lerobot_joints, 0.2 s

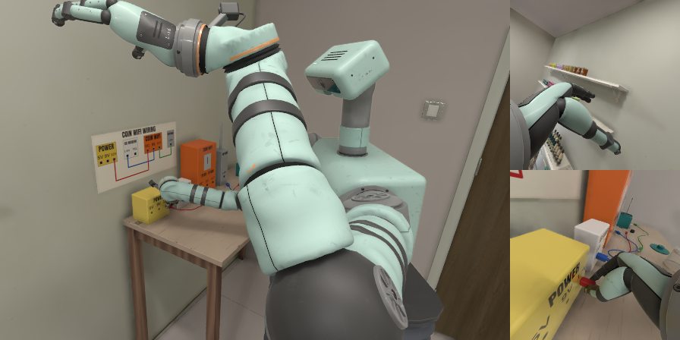R joints 39 21 7 63 5 -110 159, 572 -486 56, 46 -27 -85, -50 -86 1, 1, tips 12 32 104, 13 53 106, 6 38 53. L joints 83 81 -21 124 73 -89 150, 471 214 665, 77 -61 -19, -63 -68 -38, 81, tips 13 10 103, 18 -89 104, 3 -89 105. Torso joints 277. Base. Camera 283 644 641, -5 -94 -33, -100 3 7
{"right_j1.pos": 39.4, "right_j2.pos": 20.9, "right_j3.pos": 6.6, "right_j4.pos": 63.1, "right_j5.pos": 4.9, "right_j6.pos": -109.6, "right_j7.pos": 158.9, "right_grip.pos": 1, "right_thumb_x.pos": 12.4, "right_thumb_y.pos": 32.2, "right_thumb_z.pos": 103.6, "right_index_x.pos": 12.6, "right_index_y.pos": 52.9, "right_index_z.pos": 106.4, "right_middle_x.pos": 5.6, "right_middle_y.pos": 38.1, "right_middle_z.pos": 52.7, "left_j1.pos": 83.3, "left_j2.pos": 80.7, "left_j3.pos": -21.3, "left_j4.pos": 124.5, "left_j5.pos": 72.6, "left_j6.pos": -89.4, "left_j7.pos": 149.6, "left_grip.pos": 100, "left_thumb_x.pos": 12.7, "left_thumb_y.pos": 10.3, "left_thumb_z.pos": 103.3, "left_index_x.pos": 17.8, "left_index_y.pos": -89.0, "left_index_z.pos": 104.3, "left_middle_x.pos": 3.4, "left_middle_y.pos": -89.5, "left_middle_z.pos": 105.3, "t1.pos": 277.5, "forward.pos": 0.0, "left.pos": 0.0, "turn_left.pos": 0.0}

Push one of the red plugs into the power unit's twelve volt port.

{"right_j1.pos": 39.0, "right_j2.pos": 20.7, "right_j3.pos": 6.9, "right_j4.pos": 64.1, "right_j5.pos": 5.0, "right_j6.pos": -110.1, "right_j7.pos": 158.7, "right_grip.pos": 2, "right_thumb_x.pos": 12.6, "right_thumb_y.pos": 31.8, "right_thumb_z.pos": 103.3, "right_index_x.pos": 12.6, "right_index_y.pos": 54.3, "right_index_z.pos": 106.3, "right_middle_x.pos": 5.6, "right_middle_y.pos": 38.2, "right_middle_z.pos": 52.7, "left_j1.pos": 83.3, "left_j2.pos": 80.8, "left_j3.pos": -21.2, "left_j4.pos": 124.5, "left_j5.pos": 72.6, "left_j6.pos": -89.4, "left_j7.pos": 149.6, "left_grip.pos": 100, "left_thumb_x.pos": 12.7, "left_thumb_y.pos": 10.2, "left_thumb_z.pos": 103.3, "left_index_x.pos": 17.8, "left_index_y.pos": -89.0, "left_index_z.pos": 104.3, "left_middle_x.pos": 3.4, "left_middle_y.pos": -89.4, "left_middle_z.pos": 105.3, "t1.pos": 277.4, "forward.pos": 0.1, "left.pos": -0.1, "turn_left.pos": 0.0}
